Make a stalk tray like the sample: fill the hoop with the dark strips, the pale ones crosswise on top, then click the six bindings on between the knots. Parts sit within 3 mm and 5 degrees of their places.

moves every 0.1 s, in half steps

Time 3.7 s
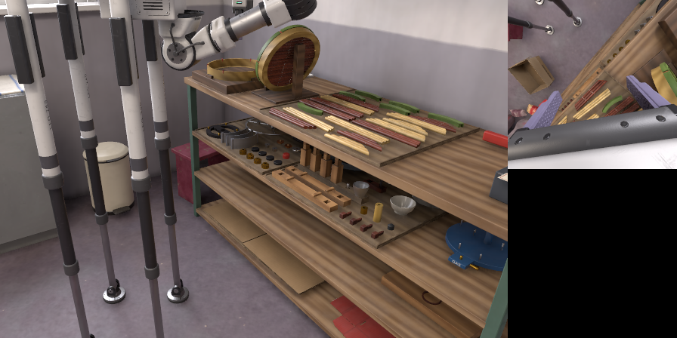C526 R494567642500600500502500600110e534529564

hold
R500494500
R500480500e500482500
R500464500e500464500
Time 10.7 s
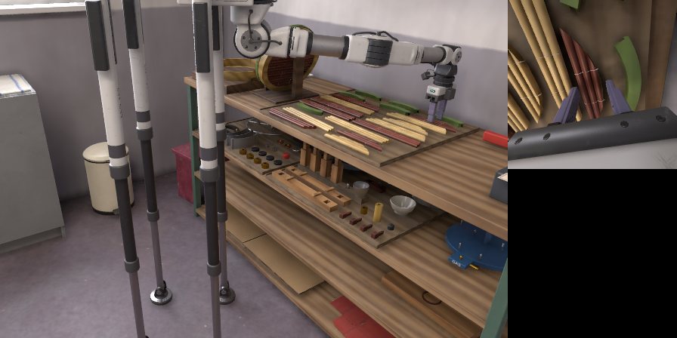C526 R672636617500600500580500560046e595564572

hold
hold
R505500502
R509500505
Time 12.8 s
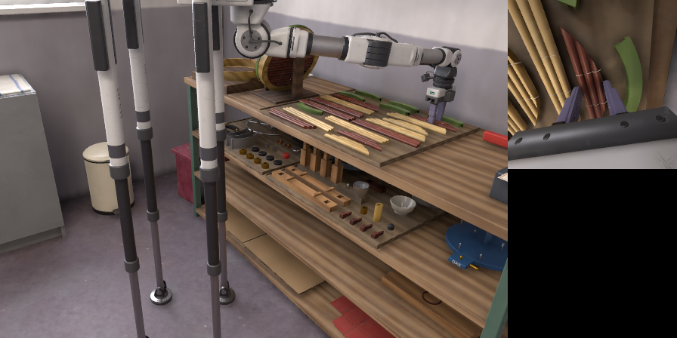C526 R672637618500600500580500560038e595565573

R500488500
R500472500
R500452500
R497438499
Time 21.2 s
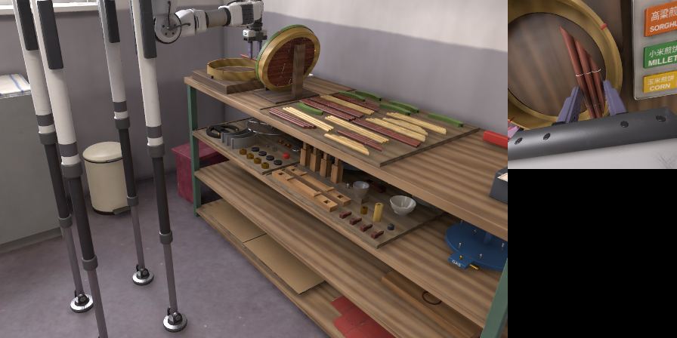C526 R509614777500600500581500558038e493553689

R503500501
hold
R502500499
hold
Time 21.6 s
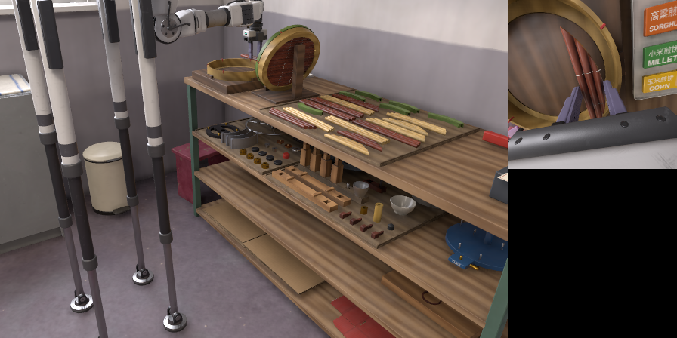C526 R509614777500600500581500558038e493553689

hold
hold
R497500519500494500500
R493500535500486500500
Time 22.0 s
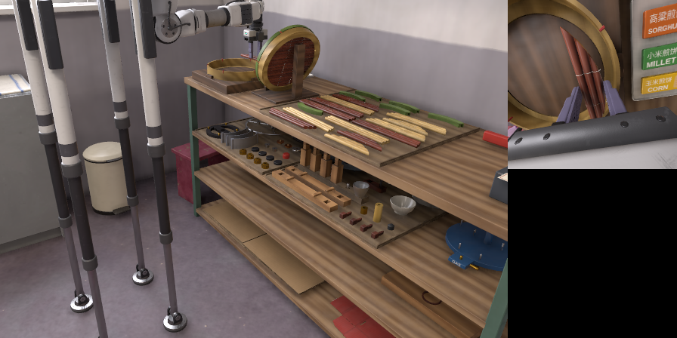C526 R509614778500600500581500559038e492553690

R491500541500484500500
R494500533500488500500
R499498518502494499500
hold
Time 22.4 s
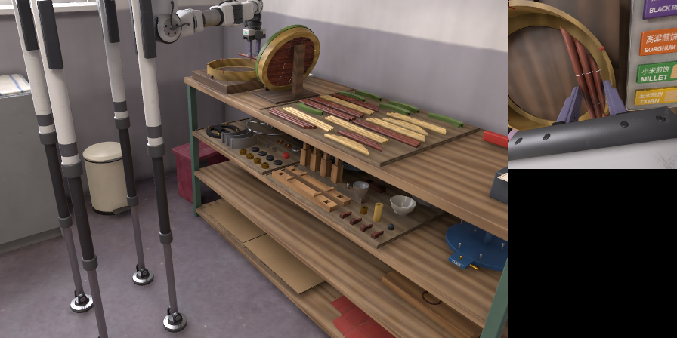C526 R508614785500600500575500566038e483554698

R503500501
hold
hold
R502500495500508500500
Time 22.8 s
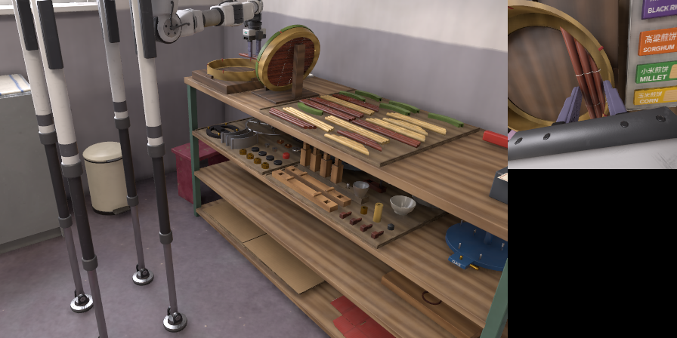C526 R508614785500600500575500566038e483554698

R508500488500514500500
R512500487500516500500
R508500488498514501500
R504500494498510501500
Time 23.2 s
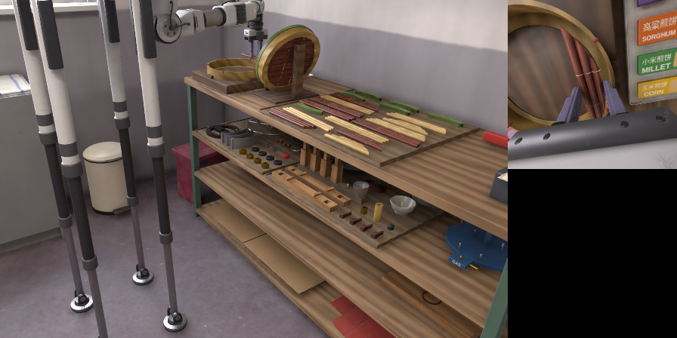C526 R510614782500600500582500557038e486554695

R501500497
hold
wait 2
R500506500
R502512499
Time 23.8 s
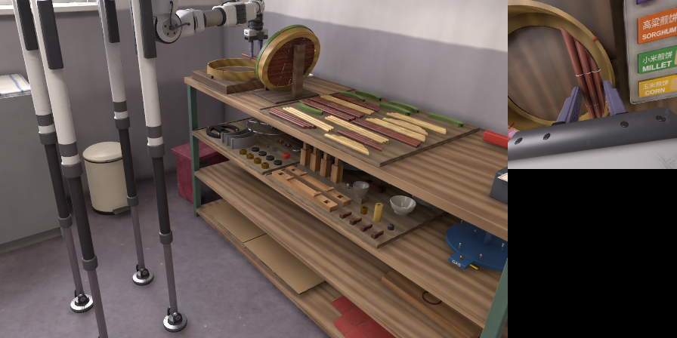C526 R510614782500600500582500557038e486554695

R502514499
R502514499
R500516500
R500522500
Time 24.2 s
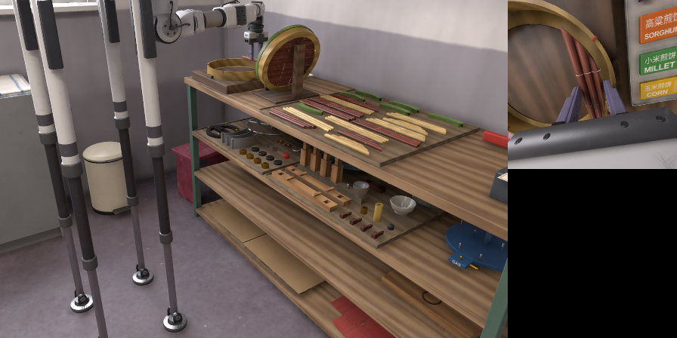C526 R510617782500600500582500557038e486555695

R500530500
R500538500
R500538500
R500532500
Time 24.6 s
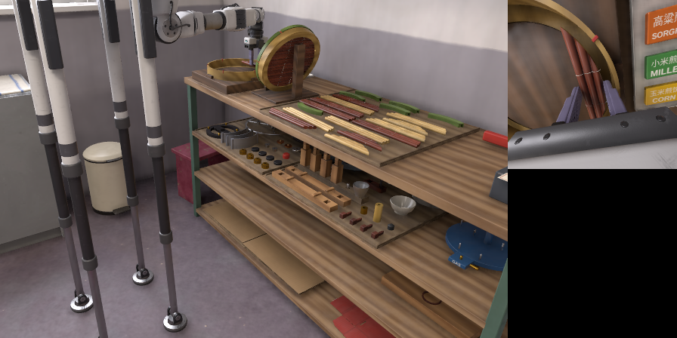C526 R510624782499600500582501557038e486559696

R501522502
R501514502
hold
hold
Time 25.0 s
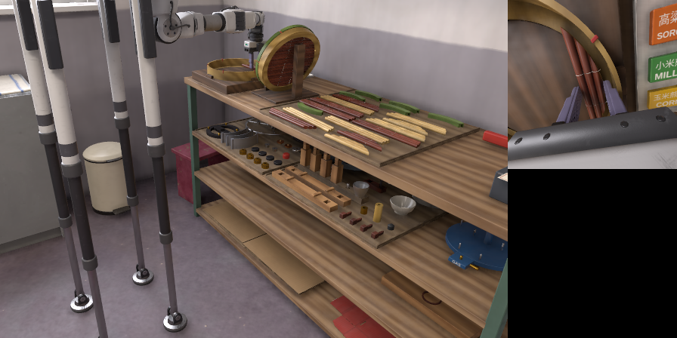C526 R510628782500600500582500557038e485561696

hold
R499500498500500500510
R500500500500500500504
R500500500
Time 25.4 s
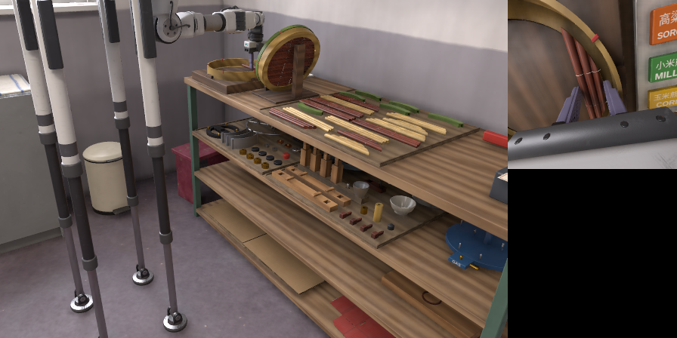C526 R510628782500600500582500557045e486561696

hold
hold
hold
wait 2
R500488500
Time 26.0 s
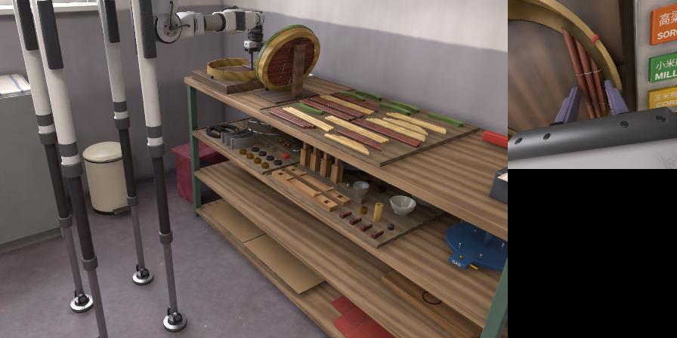C526 R510628782500600500582500557042e486561696

R500474500
R497458497
R496450495
R496446495
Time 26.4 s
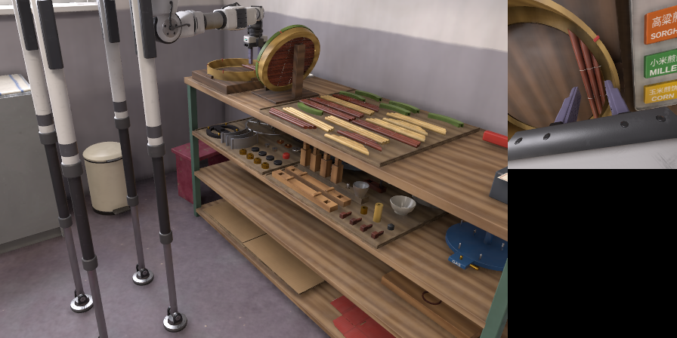C526 R510620782500600500582500557042e487557695

R492448492500500500508
R476454473
R460464445
R446478416
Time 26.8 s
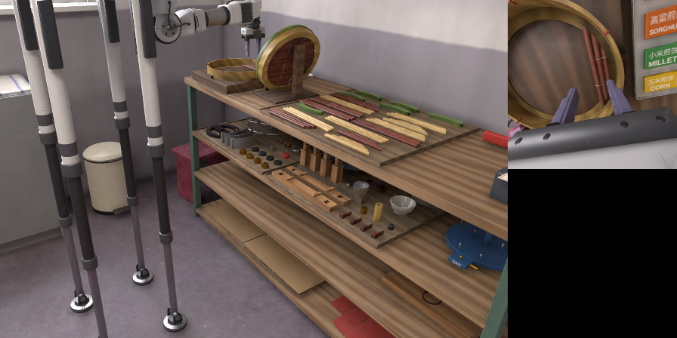C526 R506612778500600500582500557049e495551687

R437490398
R432498387498500501500
R434502382
R439502378e546494401
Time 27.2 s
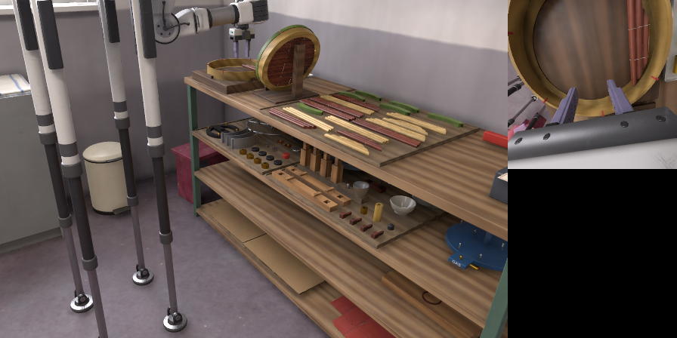C526 R492610755501600501582499557050e508547667

R445502376e538496404
R452502373e532498405
R458502372
R468502368
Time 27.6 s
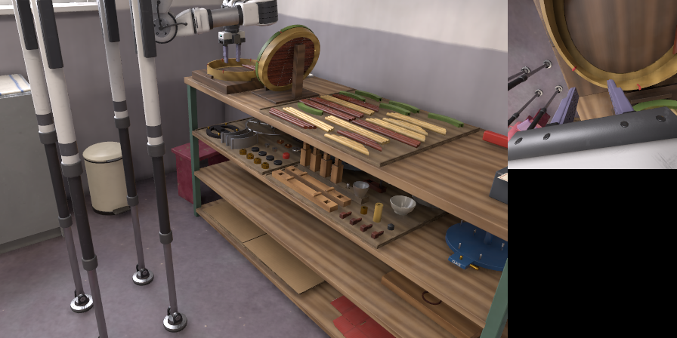C526 R483610733501600501582499557050e515546647

R478502367
R490500366
R499500366
R512502367
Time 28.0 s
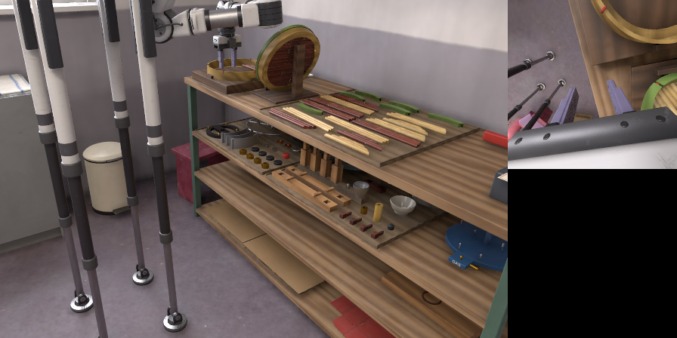C526 R479610704501600501582499557050e517545622

R523502367
R538500372498500501500
R549500376
R559500381e431510353
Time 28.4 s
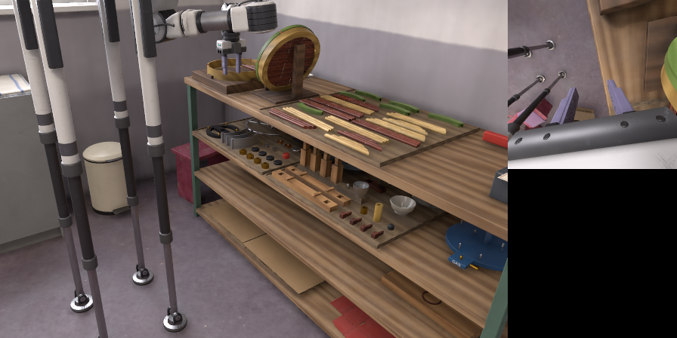C526 R486610678500600501582499557050e509545591

R568502386e421514361
R577500393e418516380
R586500398e420510401
R592502404
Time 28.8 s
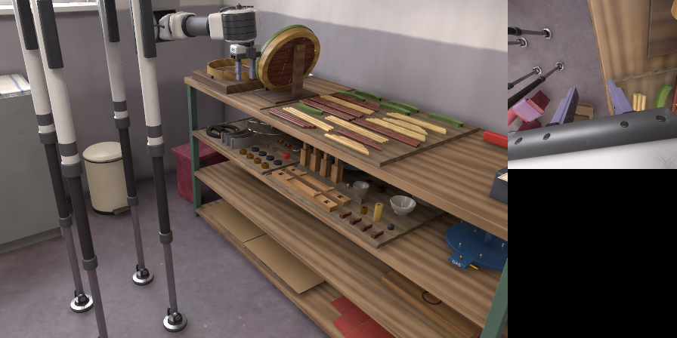C526 R501610655500600501582500557050e493548566

R596504408
R601508415
R605514418
R605528424
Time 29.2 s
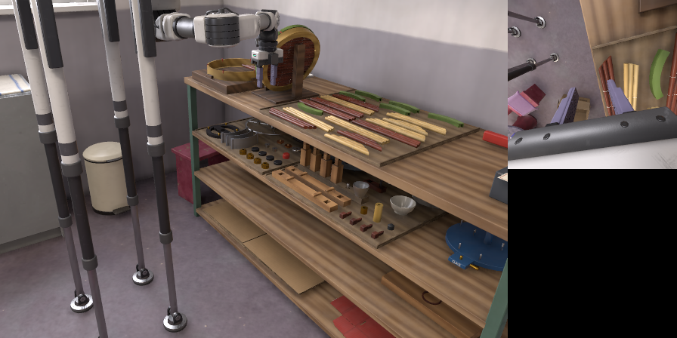C526 R521611637500600500582500557050e483549556

R602540432
R583552449
R562560466
R534556484
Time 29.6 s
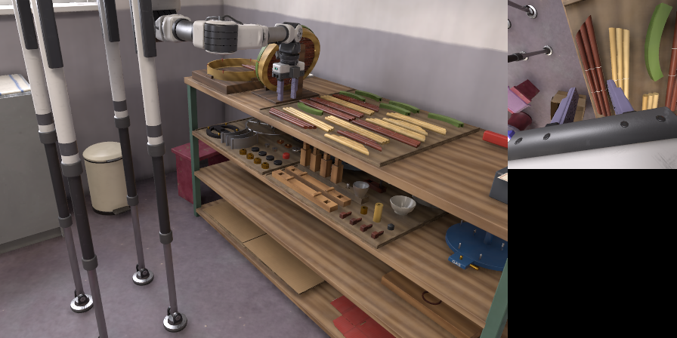C526 R538621626499600500582501557050e483554555

R515544494
R504524498
hold
hold
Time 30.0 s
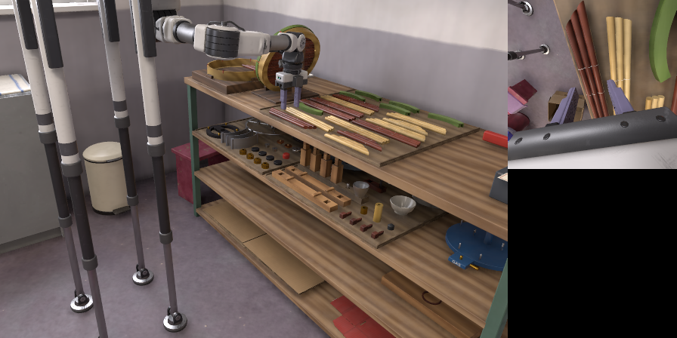C526 R539627625500600500582500557050e483557556

hold
hold
R499514498502498499500
R498528496
R498538496500498500500e497526499
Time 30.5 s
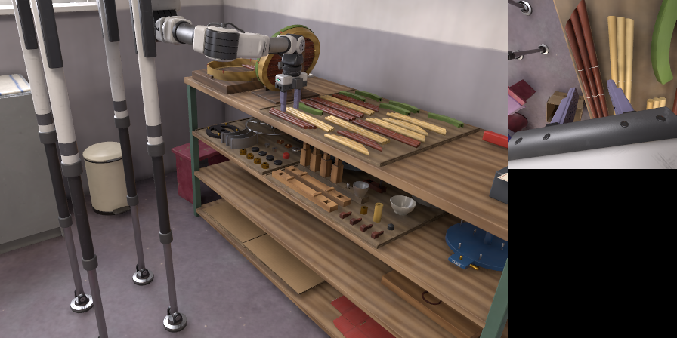C526 R539630624500600501582500558050e483559555

R500536500
R501530502
R500522500
hold
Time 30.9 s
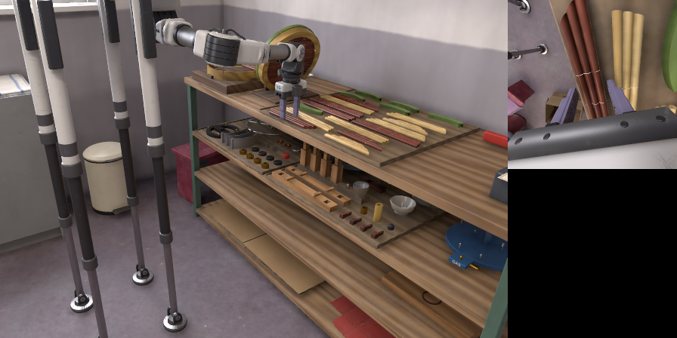C526 R539636624500600500581500558050e483562556

hold
R500500500
R500500500500500500479
hold
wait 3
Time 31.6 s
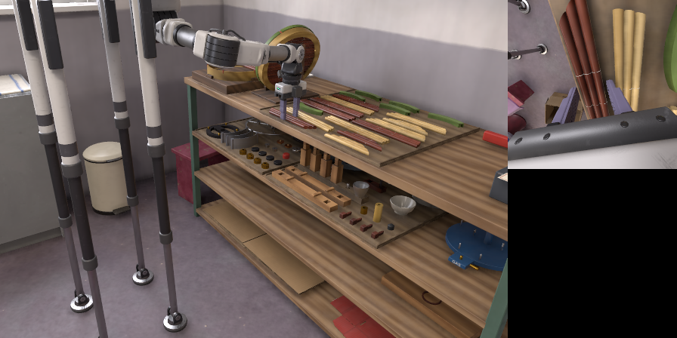C526 R539637624500600500581500558048e483563556

hold
hold
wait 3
R500488500
R500472500
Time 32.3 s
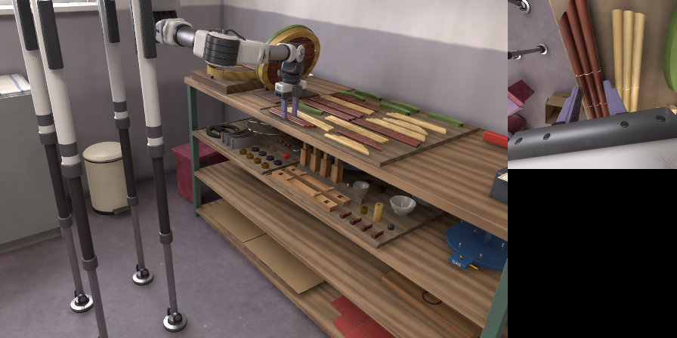C526 R539635624500600500581500558038e483562556

R500454500
R496440502
R484428509
R463420520
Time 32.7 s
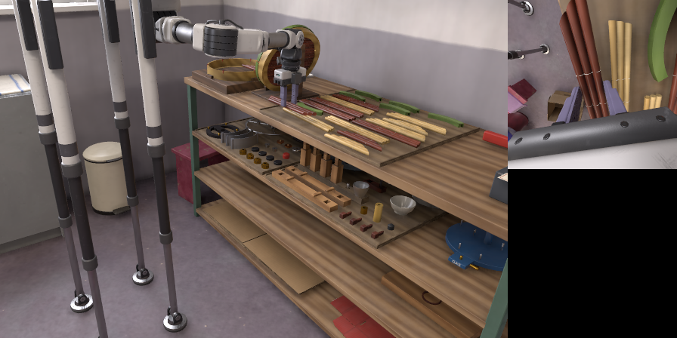C526 R538624625500600500582500558038e482556555

R429426538
R401440554e492472497
R387460568e504482505
R384476576e520488518
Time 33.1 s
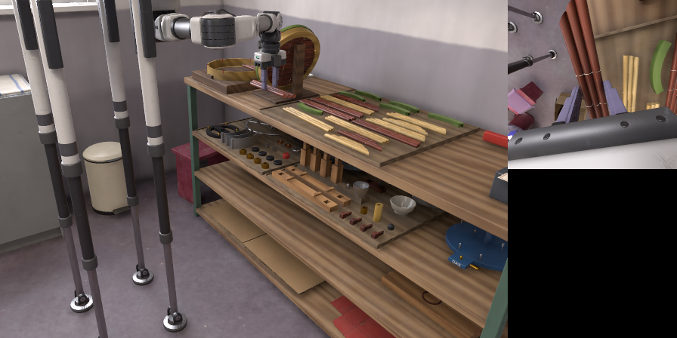C526 R518611637501600500582499558038e481550554

R385488582
R387494588
R394498595
R401500601
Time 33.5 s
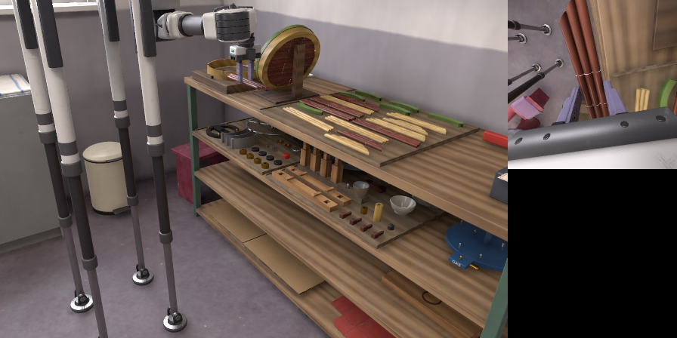C526 R496610655501600500582499558038e491547563

R409502609
R416502617
R427500623
R440500628
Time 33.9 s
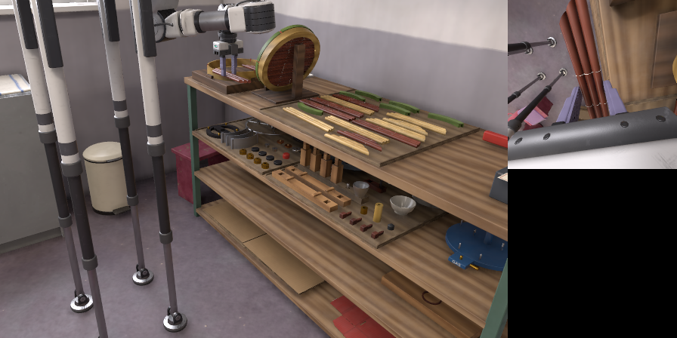C526 R482610676501600500582499558038e509544591

R456500635500502500500e553504675
R468500637500508500500e534504666
R480500621501530502500
R494498600502554499500
